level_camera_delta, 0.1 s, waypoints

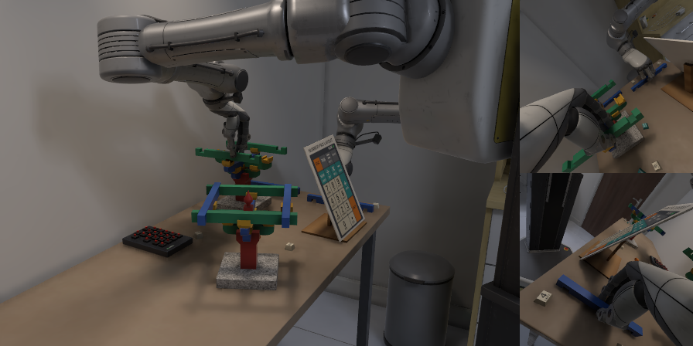R 226 484 1340, 0 100 0, -49 0 -87, 12, tips 16 35 135, 26 64 136, 7 63 135, -11 43 71. L -63 323 1260, -2 100 1, -49 0 -87, 9, tips 16 -37 134, 25 -63 135, 7 -63 136, -11 -47 60. Base. Camera 1288, 0 29 96, 100 0 0

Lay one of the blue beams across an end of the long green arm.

R500500500500501500488t501507499i499496499m500499499r500500499 L500500500500499500491t500486495i500507498m499508497r500500500 B500500500
